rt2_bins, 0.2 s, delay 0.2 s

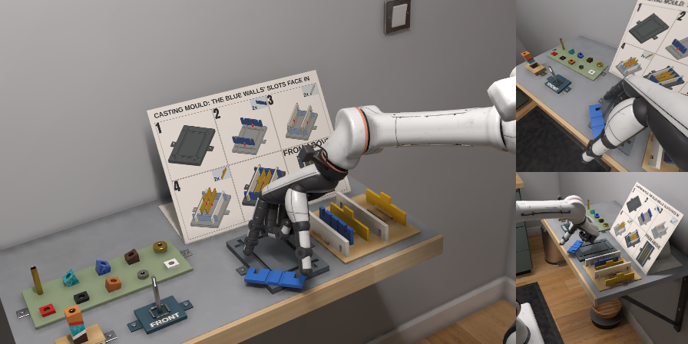R 468 262 64, -26 41 -87, 95 26 -16, 95, tips 21 -13 176, 21 144 178, 9 62 105, -14 57 94, -31 56 85. Camera -462 752 803, 79 -40 -47, -48 -87 -8

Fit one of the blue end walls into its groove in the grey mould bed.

0 128 128 128 142 124 155 77 128 128 128 128 128 128 128 128 128 128 128 128 128 128 128
